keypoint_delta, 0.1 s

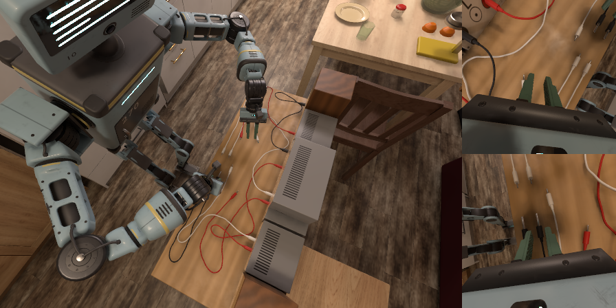R -84 807 280, 20 87 45, 92 0 -40, 25. L 74 792 478, -3 86 -51, -100 1 7, 21. Base. Camera 844, -2 90 44, 100 2 0

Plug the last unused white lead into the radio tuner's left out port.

R500499500501501500501501499 L467495475489500506488500498 B500500500
